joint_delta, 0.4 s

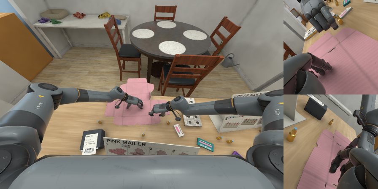R joints 56 64 -108 100 -20 14 69, 409 -107 46, 1 10 -99, 14 99 10, 24, tips 17 18 108, 26 74 109, 6 44 75, -13 40 67. L joints 61 44 -107 74 -26 25 79, 492 61 16, 1 -4 -100, -5 100 -4, 96, tips 17 13 122, 29 -106 123, 6 -107 124, -18 -107 121. Torso joints 794. Base. Head 0 54. Camera 118 1 719, 58 0 -81, 0 -100 0

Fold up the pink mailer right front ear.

R489543512496504544478499t500500500i500500500m500500500r500500500 L502480485474501502511500t500497501m500497501 T499 B500500500 E500500
